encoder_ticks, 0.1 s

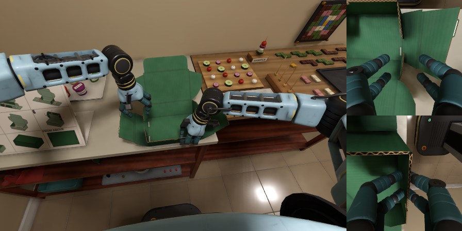R joints 70 48 -94 112 -98 63 61, 392 -97 47, -6 31 -95, -100 -2 6, 0, tips 18 -8 129, 19 4 129, -19 7 130, -19 -6 129. L joints 99 27 -110 88 102 -71 -31, 499 80 136, -1 -8 -100, -1 100 -8, 47, tips 19 32 131, 19 -32 131, -19 -32 131, -19 31 131. Torso joints 774. Base. Head -7 55. Camera 122 -10 604, 58 -7 -81, -13 -99 0
2840,2599,982,3317,931,2765,2746,0,18,-8,129,19,4,129,-19,7,130,-19,-6,129,3171,2352,799,3050,3205,1240,1692,47,19,32,131,19,-32,131,-19,-32,131,-19,31,131,774,0,0,2048,1964,2669

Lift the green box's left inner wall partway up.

2831,2591,977,3301,929,2759,2740,0,19,14,116,19,-27,105,-19,-27,105,-19,27,105,3132,2317,788,2984,3188,1265,1666,47,19,31,131,19,-32,131,-19,-32,131,-19,32,131,773,0,0,2048,1964,2669
